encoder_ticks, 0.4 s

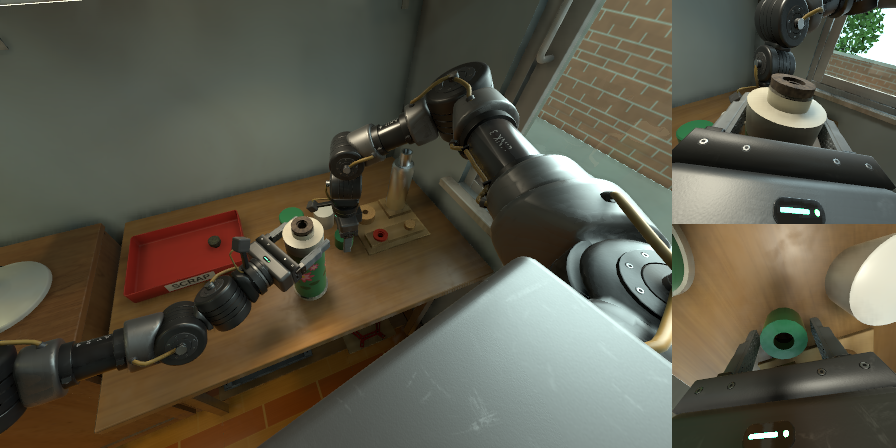R joints 91 37 -124 94 -57 -2 -104, 515 -322 26, 0 0 -100, 94 -34 0, 70. L joints 64 12 -110 103 28 -12 -122, 449 -184 208, 26 -97 2, -97 -26 0, 83. Torso joints 748. Base. Camera 114 -41 660, 55 -35 -76, -54 -84 0
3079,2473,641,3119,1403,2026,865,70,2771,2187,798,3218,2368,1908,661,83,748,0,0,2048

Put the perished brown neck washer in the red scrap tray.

3111,2484,653,3148,1372,2038,896,70,2768,2187,793,3212,2364,1910,662,73,747,0,0,2048
